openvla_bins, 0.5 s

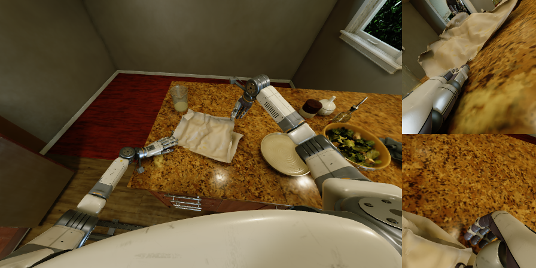R 173 -95 733, -39 78 49, 31 -40 87, 39, tips 15 21 125, 21 75 125, 4 76 125, -12 75 121, -28 78 109. L -214 120 823, 34 37 86, -74 67 1, 29, tips 56 -104 74, 27 -144 97, 4 -153 102, -18 -145 98, -40 -123 85. Base. Head -9 53. Camera 1598, 0 -60 -80

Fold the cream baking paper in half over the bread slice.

120 145 139 119 126 128 106 128 128 128 128 128 128 128 128 128 128 128 128 128 128 128 128 128 128 128 128 128 70 128 128 128 128 128 128 128 128 128 128 128 128 128 128 128 128 128 128 128 128
